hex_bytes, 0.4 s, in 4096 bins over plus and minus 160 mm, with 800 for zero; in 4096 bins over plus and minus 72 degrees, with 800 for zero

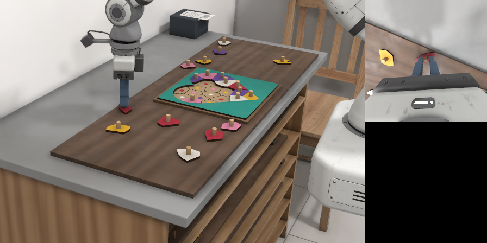R -116 579 1310, 0 100 0, -4 0 100, 16. Camera 617, 2 44 90, 100 -4 0

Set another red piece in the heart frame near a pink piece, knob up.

7FF80281F8027FC801EF3
